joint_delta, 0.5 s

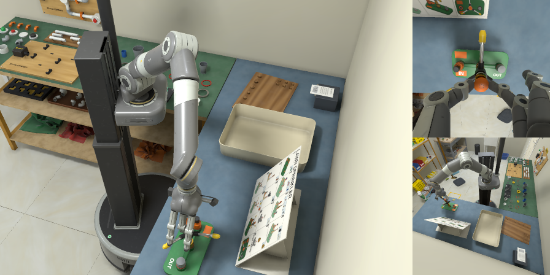R joints 42 43 -38 91 12 64 2, 275 -563 190, -2 -3 -100, -31 -95 3, 28, tips 0 -27 176, 30 96 176, 0 25 178, -30 94 176. Torso joints 828. Base. Camera 337 -1371 1413, 0 70 -71, 100 -1 0

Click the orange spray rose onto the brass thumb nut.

R501504502502505492500486t500509497i500500500m500486495r500500500 B500500500
